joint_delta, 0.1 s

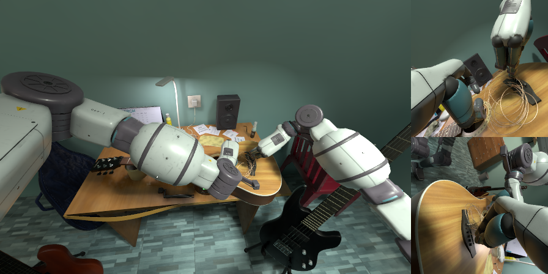R joints 54 49 -17 105 96 -86 -99, 667 -277 137, 44 24 -87, -49 87 0, 0, tips 20 51 154, 25 64 155, 9 56 79. L joints 121 14 -120 119 8 -81 116, 663 -160 134, 48 -14 -87, -84 23 -50, 4, tips 24 -41 134, 27 -76 135, 9 -54 93. Torso joints 423. Base. Head -6 40. Camera 226 -8 635, 76 -8 -64, -10 -99 0

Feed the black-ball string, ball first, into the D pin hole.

R500500500500500500500501t503517494i503482493m500500500 Lt500500500i500500500m500500500 B500500500 E500500
